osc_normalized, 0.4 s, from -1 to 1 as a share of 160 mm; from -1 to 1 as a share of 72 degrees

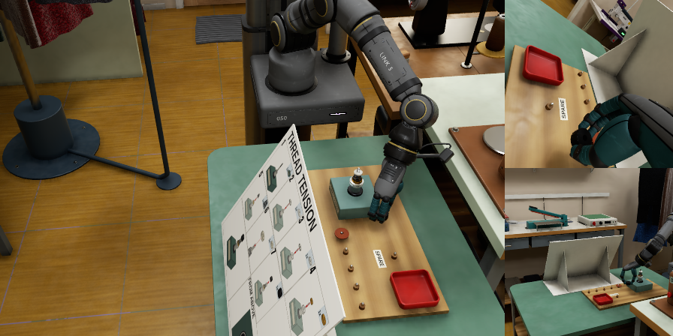R 604 100 75, -1 0 -100, 70 -72 -1, 18, tips 13 24 104, 20 55 105, 5 55 106. Base. Camera 1277 -230 840, -74 7 -67, 11 99 -2

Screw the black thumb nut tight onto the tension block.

[-0.254, -0.078, 0.229, 0.005, 0.002, 0.558, 0.91, 0.001, -0.010, 0.003, 0.002, 0.008, 0.004, 0.001, 0.009, 0.000, 0.000, 0.000, 0.000]
